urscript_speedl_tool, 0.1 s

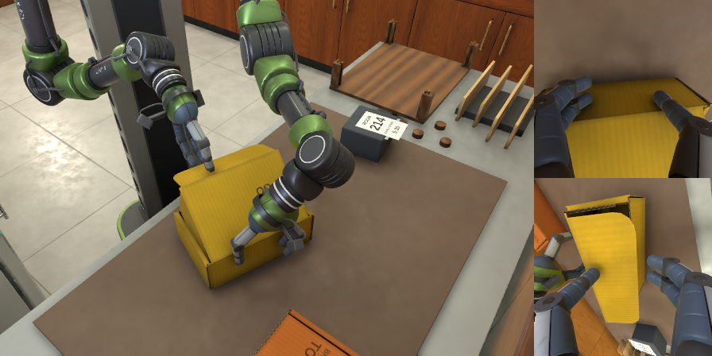R -130 556 642, 31 88 -36, -44 47 77, 61, tips 0 -39 146, 12 39 147, -12 39 147. L -7 657 494, -16 99 2, -90 -14 -41, 79, tips 0 49 146, 12 -47 147, -12 -47 147. Base. Camera 733, 0 68 73, 100 0 0

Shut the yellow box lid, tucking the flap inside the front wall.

speedl(in_tool([-0.005, -0.070, -0.023, -0.73, -0.27, 0.09]), a=5) # right
rq_move(131) # right
set_thumb([0.000, 0.000, 0.000]) # right
set_index([0.000, 0.000, 0.000]) # right
set_middle([0.000, 0.000, 0.000]) # right
speedl(in_tool([0.000, 0.000, 0.000, 0.00, 0.00, 0.00]), a=5) # left
rq_move(95) # left
set_thumb([0.000, 0.000, 0.000]) # left
set_index([0.000, 0.000, 0.000]) # left
set_middle([0.000, 0.000, 0.000]) # left
set_base([0.000, 0.000, 0.00])
